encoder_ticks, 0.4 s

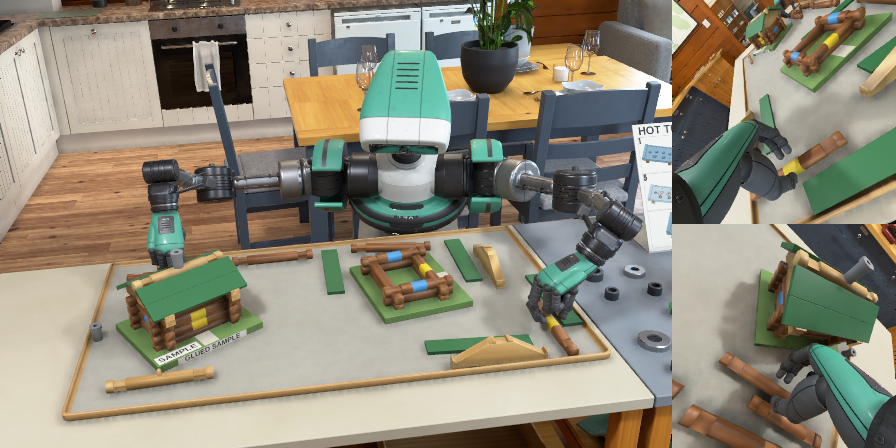R joints 113 76 -59 79 88 -96 -12, 566 -491 868, -25 -7 -97, 93 25 -26, 26, tips 15 26 125, 24 67 125, 6 67 125, -10 40 66, -22 39 60. L joints 129 39 -90 42 126 -90 -69, 704 293 860, 1 0 -100, -25 97 0, 27, tips 15 -26 124, 24 -68 125, 6 -67 125, -10 -40 66, -21 -39 59. Torso joints 44. Base. Camera 1932 46 1627, -90 -12 -42, -11 99 -4
3337,2911,1376,2951,3053,951,1915,26,15,26,125,24,67,125,6,67,125,-10,40,66,-22,39,60,3520,2494,1020,2522,3480,1019,1268,27,15,-26,124,24,-68,125,6,-67,125,-10,-40,66,-21,-39,59,44,0,0,2048

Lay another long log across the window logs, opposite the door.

3310,2925,1372,2958,3060,981,1905,25,15,28,125,24,67,126,6,66,125,-10,40,66,-21,39,60,3501,2516,1023,2560,3470,1045,1274,18,15,-31,124,24,-64,125,6,-62,125,-10,-40,66,-21,-39,59,44,0,0,2048
